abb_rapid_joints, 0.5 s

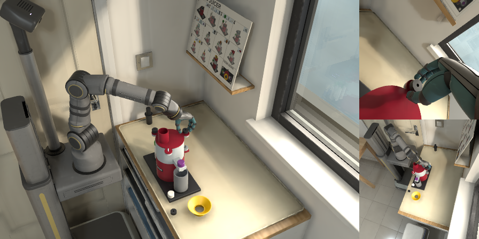R joints 55 0 20 104 27 49 -50, 445 -185 236, -1 0 -100, 100 2 -1, 29, tips 13 19 104, 18 61 106, 3 60 105. Torso joints 495. Base. Camera -64 -1180 1177, 34 70 -62, 90 -44 0
MoveAbsJ [55.2,0.5,20.1,103.6,27.4,48.7,-49.6], vmax, fine, tool0;
g_MoveTo 28.6;
Set_thumb [13.2,19.3,104.2];
Set_index [17.8,60.7,105.6];
Set_middle [3.3,60.4,104.8];
Set_torso [495.4];
Set_base [0.0,0.0,0.0];

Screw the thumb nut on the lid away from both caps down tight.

MoveAbsJ [57.6,29.6,28.7,68.9,22.5,92.1,-101.1], vmax, fine, tool0;
g_MoveTo 29.1;
Set_thumb [13.0,19.2,104.2];
Set_index [17.8,60.5,105.6];
Set_middle [3.3,60.5,104.8];
Set_base [-0.1,0.1,0.0];
